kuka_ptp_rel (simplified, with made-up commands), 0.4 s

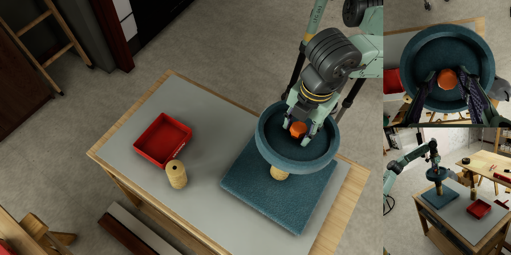R joints -25 109 72 68 78 113 153, 787 -113 305, 0 0 -100, 37 93 0, 47. Torso joints 576. Camera 1209 -169 922, -46 -26 -85, -38 92 -8

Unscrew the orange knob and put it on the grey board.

PTP_REL {A1 0.00, A2 0.02, A3 0.01, A4 -0.02, A5 -0.03, A6 -0.02, A7 -0.18}
GRIP(1.4)
